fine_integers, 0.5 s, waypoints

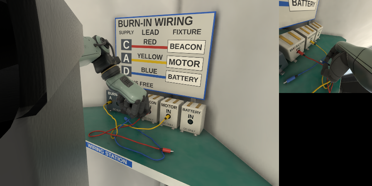R 386 -260 67, 16 -6 -98, -66 -75 -6, 0, tips 23 43 129, 25 66 131, 8 54 76, -14 52 67. Base. Camera -172 -136 327, 93 -24 -28, -24 -97 2
38646,-26003,6698,-29271,11078,-2726,0,2257,4286,12853,2467,6581,13089,803,5399,7590,-1367,5182,6685,0,0,0

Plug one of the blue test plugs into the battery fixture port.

30516,-34479,6038,-28201,12513,-2962,0,2557,6686,11453,2967,4381,11489,806,5387,7574,-1367,5249,6669,2,0,1
